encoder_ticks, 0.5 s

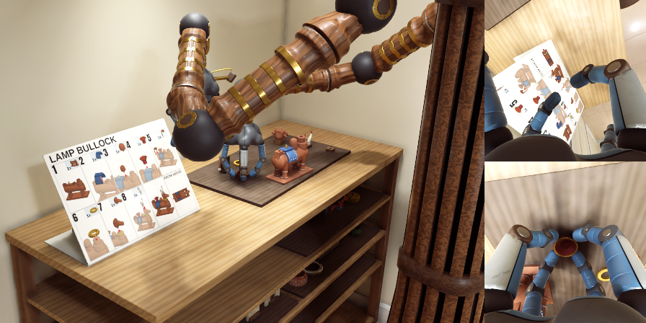R joints 15 52 -87 78 52 -84 104, 646 66 904, 0 0 -100, 76 -64 0, 40, tips 0 -29 179, 31 0 179, 0 30 179, -29 0 179. L joints 73 54 -82 125 62 -116 72, 535 350 1140, 0 0 -100, -87 -50 0, 29, tips 0 24 162, 146 0 157, 0 -24 163, -145 0 159. Torso joints 547. Base. Camera -652 1270 1654, 68 -63 -37, -67 -74 2
2215,2642,1054,2935,2644,1088,3236,40,0,-29,179,31,0,179,0,30,179,-29,0,179,2881,2657,1119,3467,2754,732,2871,29,0,24,162,146,0,157,0,-24,163,-145,0,159,547,0,0,2048

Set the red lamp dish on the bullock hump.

2255,2673,1058,3030,2670,1025,3261,22,0,-22,176,20,0,175,0,20,174,-17,0,174,2881,2656,1118,3467,2753,732,2871,30,0,25,162,146,0,157,0,-25,162,-146,0,158,548,0,0,2048
